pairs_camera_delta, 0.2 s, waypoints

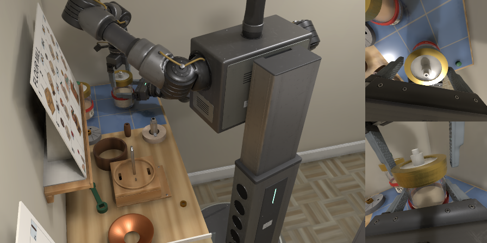R -258 -143 1652, -97 -3 23, 20 -62 76, 90. L -261 -188 1616, 1 78 63, 40 -58 71, 110. Base. Camera 1013, 0 -78 -63

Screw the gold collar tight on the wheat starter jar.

R: position x=+0 y=+0 z=+0 rotation rx=+0.0 ry=+0.0 rz=+0.0 grip=-10 | L: position x=+0 y=+0 z=+0 rotation rx=+0.0 ry=-1.5 rz=-1.3 | base forward=+0 left=+0 turn_left=+0.0
